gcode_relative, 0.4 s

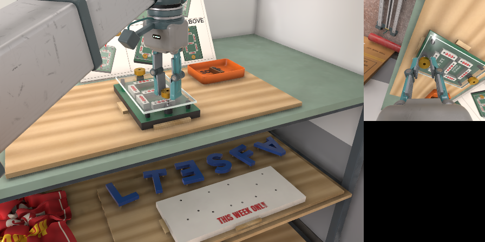R 586 493 83, 0 0 -100, -49 87 0, 26. Base. Camera 359 -74 347, 36 80 -48, 91 -42 -1

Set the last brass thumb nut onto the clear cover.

G91 G1 X0.0 Y1.0 Z-7.1 A0.0 B0.0 C0.0 S16.5
